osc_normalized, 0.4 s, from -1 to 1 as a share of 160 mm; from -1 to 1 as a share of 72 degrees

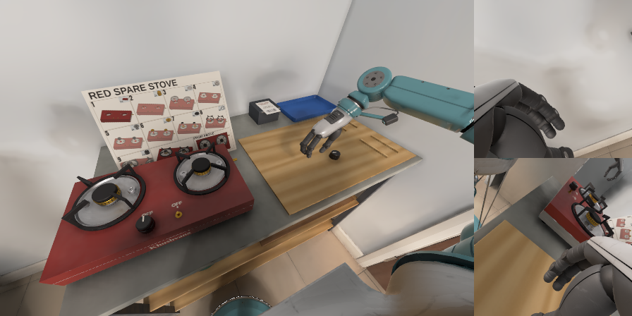R 428 -415 920, 1 2 -100, 9 100 2, 41, tips 15 19 125, 24 75 125, 6 75 126. L 544 522 1007, 0 0 -100, -95 -31 0, 22, tips 15 -28 124, 23 -65 125, 7 -65 125. Base. Head -23 46. Camera 179 -31 1276, 64 -27 -72, -39 -92 0

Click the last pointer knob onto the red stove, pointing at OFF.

[0.035, -0.600, -0.098, -0.008, 0.006, -0.082, 0.14, 0.000, 0.000, 0.000, 0.000, 0.000, 0.000, 0.000, 0.000, 0.000, 0.000, 0.000, 0.000, 0.000, 0.000, 0.000, 0.53, 0.000, 0.000, 0.000, 0.000, 0.000, 0.000, 0.000, 0.000, 0.000, 0.000, 0.000, 0.000, 0.000, 0.000]
